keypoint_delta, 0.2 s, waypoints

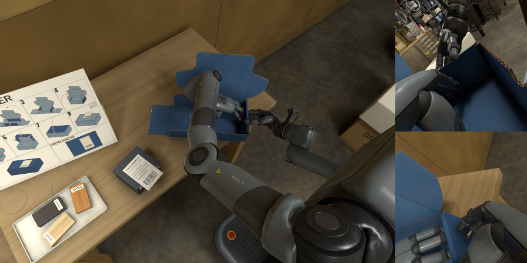R 246 828 507, -93 29 22, 35 56 75, 54, tips 16 11 124, 27 83 124, 6 81 125, -16 81 121. L 160 872 524, 14 99 0, -99 14 -5, 96, tips 19 13 122, 29 -106 124, 6 -106 125, -18 -107 121. Base. Camera 1694, 5 88 47, 100 -5 0

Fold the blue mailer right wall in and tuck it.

R496503506503494505485488470t489513498i500495501m500500500r500500500 L513506502495498499496503494t500502499i501494498m500483495r500500500 B500500500
